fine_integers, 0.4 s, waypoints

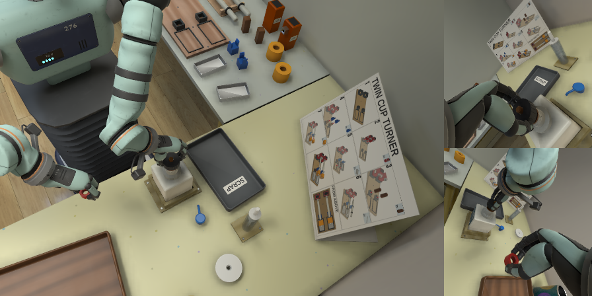R 484 -131 246, 0 1 -100, 72 69 0, 18, tips 13 23 105, 18 54 106, 3 53 105. L 494 85 183, 0 0 -100, -17 -99 0, 37, tips 12 -14 104, 18 -64 105, 3 -64 105. Base. Camera 842 -105 973, -33 36 -87, 59 80 10
48355,-13129,24614,-12288,-28913,-85,1757,1258,2338,10485,1846,5412,10568,329,5297,10546,49419,8475,18254,-31269,2620,-3,3723,1214,-1417,10447,1758,-6446,10531,339,-6353,10542,0,0,0

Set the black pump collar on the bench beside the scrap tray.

48326,-13126,24642,-12291,-28920,-86,231,1298,3076,10345,1770,4821,10390,350,5085,10455,50267,11193,22627,-30780,6253,-16,2266,1302,-2854,10194,1807,-5600,10374,335,-5757,10342,-11,-13,0
